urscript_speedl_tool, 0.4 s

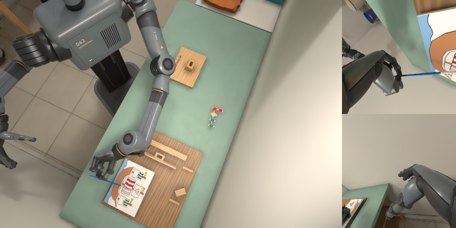R -575 743 42, 74 49 -46, -53 1 -85, 96, tips 17 -13 122, 29 106 123, 6 107 125, -18 107 121. L -283 790 -62, -35 6 -94, 83 -45 -34, 0, tips 17 -38 107, 24 -50 109, 6 -44 69, -13 -41 61. Camera 1654, 1 97 26, 100 -1 0

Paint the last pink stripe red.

speedl(in_tool([0.000, 0.000, 0.000, 0.00, 0.00, 0.00]), a=5) # right
rq_move(0) # right
set_thumb([0.000, 0.000, 0.000]) # right
set_index([0.000, 0.000, 0.000]) # right
set_middle([0.000, 0.000, 0.000]) # right
set_ring([0.000, 0.000, 0.000]) # right
speedl(in_tool([0.029, 0.037, 0.003, 0.00, 0.00, 0.00]), a=5) # left
rq_move(254) # left
set_thumb([0.000, 0.000, 0.000]) # left
set_index([0.000, 0.000, 0.000]) # left
set_middle([0.000, 0.000, 0.000]) # left
set_ring([0.000, 0.000, 0.000]) # left
